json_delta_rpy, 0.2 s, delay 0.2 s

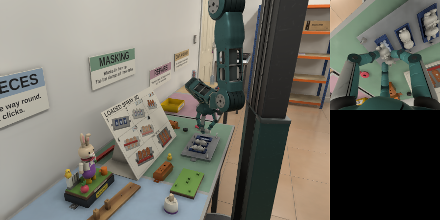R 106 -181 68, 0 0 -100, 98 20 0, 27, tips 0 -22 152, 20 12 152, -18 11 152. Base. Camera 226 954 601, 7 -93 -36, -100 -8 0

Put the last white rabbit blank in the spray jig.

{"arm": {"position": {"x": -0.3, "y": 0.5, "z": 0.2}, "rotation": {"roll": 0.2, "pitch": 0.2, "yaw": 0.3}, "grip": 0.08, "index": {"index_x": 0.0, "index_y": 0.0, "index_z": 0.8}}}
